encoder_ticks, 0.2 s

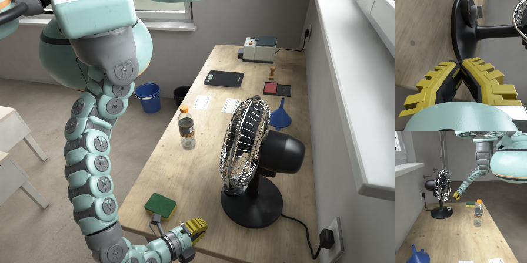R joints -105 -19 24 7 28 29 134, 515 64 71, -20 91 -37, -6 36 93, 0. Torso joints 777. Camera 804 -48 731, -67 31 -67, 47 88 -7
849,1835,2326,2122,2361,2375,3577,0,777

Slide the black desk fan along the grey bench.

840,1836,2342,2126,2361,2364,3590,0,777
